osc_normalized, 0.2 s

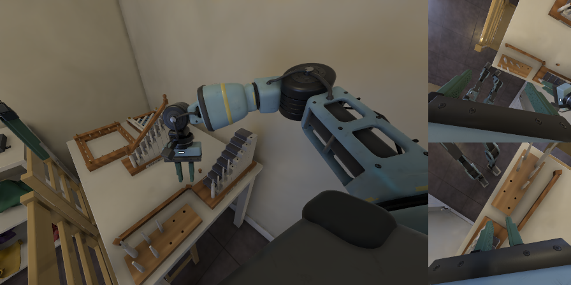R 485 -111 221, -24 11 -97, 47 88 -2, 26. L 440 175 451, 0 0 -100, 47 -88 -1, 110. Base. Head -29 38. Camera 174 -42 608, 69 -39 -62, -49 -87 0

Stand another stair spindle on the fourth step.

[-0.041, 0.269, -0.083, 0.000, 0.000, 0.000, 0.53, 0.000, 0.000, 0.000, 0.000, 0.000, 0.000, -1.00, 0.000, 0.000, 0.000, 0.000, 0.000]
